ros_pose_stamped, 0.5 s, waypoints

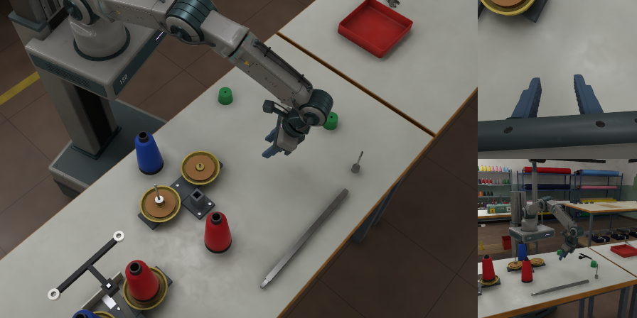R 643 -70 86, -43 -14 -89, -29 96 0, 42. Base. Camera 911 -770 1264, -23 46 -86, 89 46 0
pose: {position: {x: 0.6426, y: -0.0697, z: 0.0865}, orientation: {x: 0.143, y: -0.962, z: 0.036, w: 0.231}}
gripper: {position: 0.0416}
base: {forward: 0.0000, left: 0.0000, turn_left: 0.000}

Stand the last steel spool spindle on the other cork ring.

pose: {position: {x: 0.7033, y: -0.0415, z: 0.0788}, orientation: {x: 0.561, y: -0.778, z: 0.169, w: 0.224}}
